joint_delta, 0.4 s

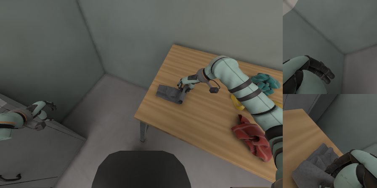R joints 36 53 -21 106 104 -94 1, 474 -227 70, -4 -8 -100, 42 91 -9, 8, tips 13 29 104, 18 50 105, 3 51 105. L joints -45 88 26 142 46 -61 93, 334 395 92, 9 1 -100, -97 -23 -9, 34, tips 13 -16 104, 18 -63 105, 3 -62 105. Torso joints 225. Base. Head 0 48. Camera 145 1 536, 55 0 -83, 0 -100 0

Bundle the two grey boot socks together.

R532504465495498472537494t500506499i499496499m500497500 L500500500500500501500500t500500500i500500500m500499500 B500500500 E500500
